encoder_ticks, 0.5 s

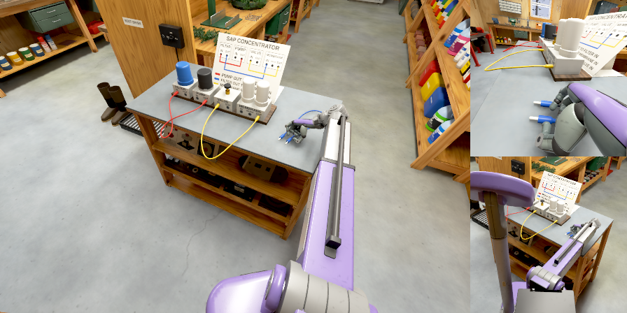R joints 32 85 215 46 -86 -50, 694 -216 876, -21 46 -87, 91 41 0, 10, tips 18 27 104, 17 69 105, 6 36 86, -8 32 78, -18 32 70. Torso joints 607. Base. Camera 33 157 1583, 64 -11 -76, -16 -99 0
2410,3013,215,2575,1067,1483,10,18,27,104,17,69,105,6,36,86,-8,32,78,-18,32,70,607,0,0,2048

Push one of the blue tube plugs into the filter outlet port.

2407,2993,210,2577,1093,1480,10,17,27,104,17,69,105,6,36,86,-8,32,78,-18,32,70,607,0,0,2048
